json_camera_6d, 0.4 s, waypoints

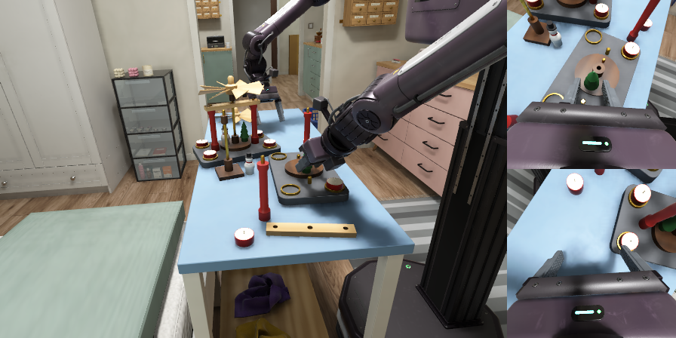R 62 -179 1079, 27 96 1, -76 22 -62, 110. L 136 -11 725, -27 36 90, 91 -22 36, 41. Base. Camera 1193, -4 -90 -44
{"right": {"position": [0.062, -0.179, 1.079], "rotation": [0.599, -0.156, -0.785, -0.756, 0.215, -0.619], "gripper": 0.110}, "left": {"position": [0.136, -0.011, 0.725], "rotation": [-0.324, -0.909, 0.263, 0.907, -0.219, 0.360], "gripper": 0.041}, "base": [0.000, 0.000, 0.000]}

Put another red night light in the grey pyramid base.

{"right": {"position": [0.025, -0.165, 1.054], "rotation": [0.577, -0.114, -0.809, -0.757, 0.297, -0.582], "gripper": 0.110}, "left": {"position": [0.136, -0.013, 0.724], "rotation": [-0.324, -0.909, 0.263, 0.907, -0.219, 0.360], "gripper": 0.041}, "base": [0.000, 0.000, 0.000]}
